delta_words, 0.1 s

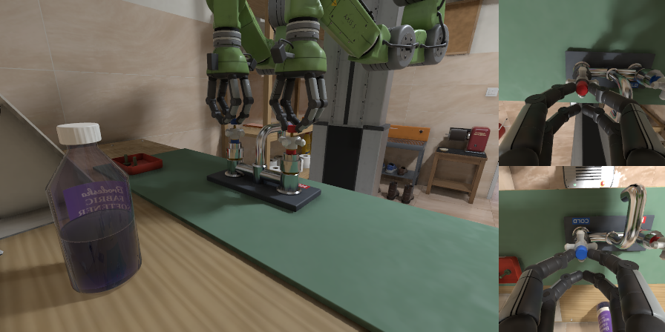R -47 62 567, 0 100 0, 76 0 -65, 15, tips 19 -16 146, 18 15 146, -18 7 143, -18 -5 143. L 97 64 491, 0 100 0, -76 0 65, 15, tips 19 15 147, 18 -16 147, -18 -9 144, -18 8 144. Base. Camera 228, 0 30 95, 100 0 0

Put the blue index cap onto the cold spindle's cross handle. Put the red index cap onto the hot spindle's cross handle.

R down 4 close 15t500511496i500485494m500494497r500506497 L down 6 tipaway 0 close 15t500495498i500508497m500500500r500500500 B500500500
